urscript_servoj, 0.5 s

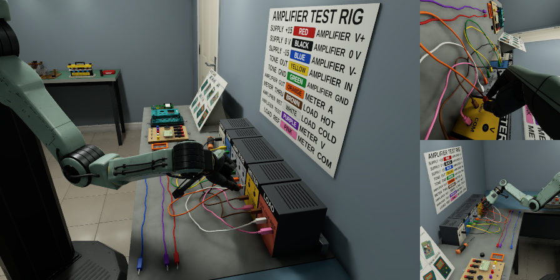R joints -9 32 80 53 -92 -122, 688 280 100, 55 44 -71, -62 78 1, 0, tips 19 43 149, 21 69 151, 8 55 75, -13 52 67. Torso joints 571. Base. Camera 944 -334 576, -44 78 -44, 87 49 1
servoj([-0.1588, 0.5609, 1.4000, 0.9311, -1.6109, -2.1361])
rq_move(255)
set_thumb([0.019, 0.043, 0.149])
set_index([0.021, 0.069, 0.151])
set_middle([0.008, 0.055, 0.075])
set_ring([-0.013, 0.052, 0.067])
set_torso([0.571])
set_base([0.000, 0.000, 0.0000])

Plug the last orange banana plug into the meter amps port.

servoj([-0.1818, 0.6352, 1.2974, 0.9027, -1.6175, -2.1193])
set_thumb([0.021, 0.053, 0.146])
set_index([0.023, 0.060, 0.147])
set_middle([0.008, 0.054, 0.075])
set_base([0.000, 0.000, 0.0004])
